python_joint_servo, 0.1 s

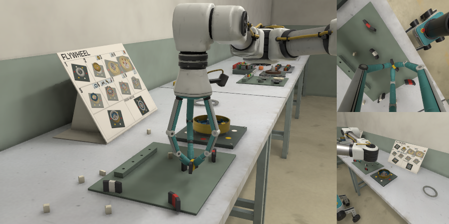R joints 85 39 -75 134 88 -101 -22, 451 -68 55, 0 0 -100, -43 90 0, 8, tips 0 -10 199, 10 6 199, -8 4 199. Torso joints 254. Base. Camera 207 598 356, 39 -88 -26, -91 -41 0
arm.servo_j([1.488, 0.682, -1.316, 2.338, 1.534, -1.770, -0.384])
arm.gripper.move(0.008)
arm.move_thumb(0.000, -0.010, 0.199)
arm.move_index(0.010, 0.006, 0.199)
arm.move_middle(-0.008, 0.004, 0.199)
torso.move(0.254)
base.move(0.000, 0.000, 0.000)

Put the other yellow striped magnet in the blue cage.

arm.servo_j([1.503, 0.706, -1.295, 2.338, 1.566, -1.778, -0.396])
arm.gripper.move(0.000)
arm.move_thumb(0.000, -0.009, 0.198)
arm.move_index(0.004, 0.001, 0.196)
arm.move_middle(-0.006, 0.006, 0.198)
